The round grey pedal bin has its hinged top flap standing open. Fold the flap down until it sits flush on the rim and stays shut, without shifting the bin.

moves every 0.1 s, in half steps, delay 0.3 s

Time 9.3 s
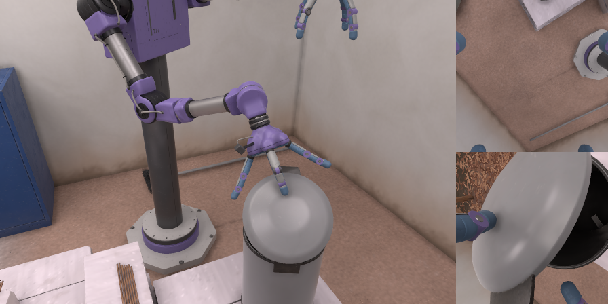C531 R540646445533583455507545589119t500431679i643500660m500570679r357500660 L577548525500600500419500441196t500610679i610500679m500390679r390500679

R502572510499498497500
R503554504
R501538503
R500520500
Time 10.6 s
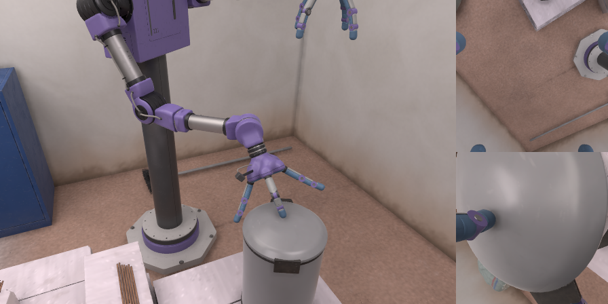C531 R541670451537580453508548587121t500429679i643500660m500570679r357500660 L577548525500600500419500441196t500610679i610500679m500390679r390500679

R497452532t500487500m500517499
R485426512t500501502
R469408486t500502501
R456404463m500501500
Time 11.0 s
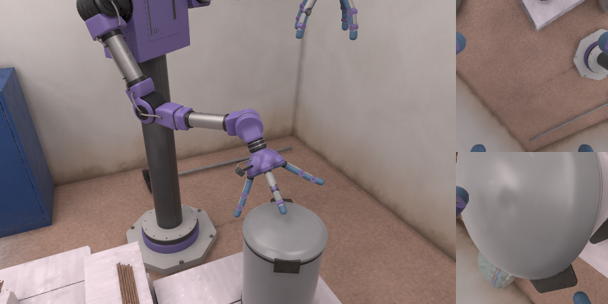C531 R541667455537581454507547588193t500390677i643500660m500602680r357500660 L577548525500600500419500441196t500610679i610500679m500390679r390500679

R448418452
R448438450
R460462461
R479484480
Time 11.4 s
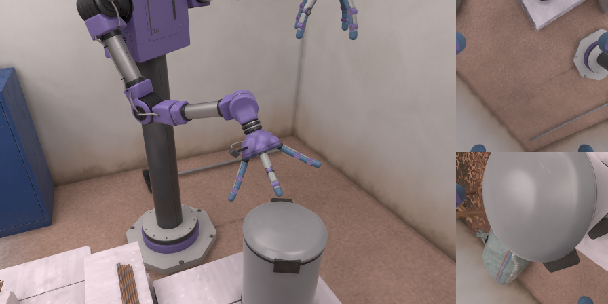C531 R537652455537580454508547588195t500390679i643500660m500609679r357500660 L577548525500600500419500441196t500610679i610500679m500390679r390500679

hold
R500500500
hold
hold
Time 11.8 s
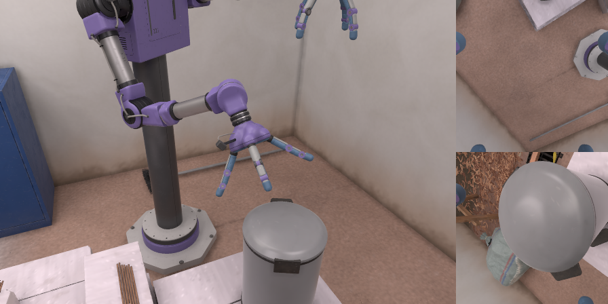C531 R528641446537581454507547588195t500390679i643500660m500610679r357500660 L577548525500600500419500441196t500610679i610500679m500390679r390500679

hold
hold
hold
hold
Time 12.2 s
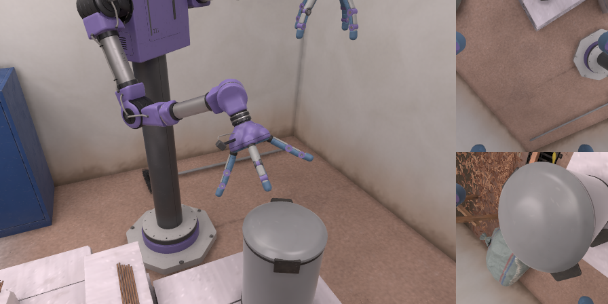C531 R528641446537581454507547588195t500390679i643500660m500610679r357500660 L577548525500600500419500441196t500610679i610500679m500390679r390500679

hold
hold
hold
hold
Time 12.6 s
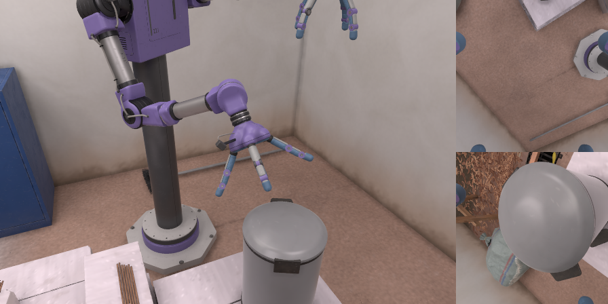C531 R528641446537581454507547588195t500390679i643500660m500610679r357500660 L577548525500600500419500441196t500610679i610500679m500390679r390500679

done
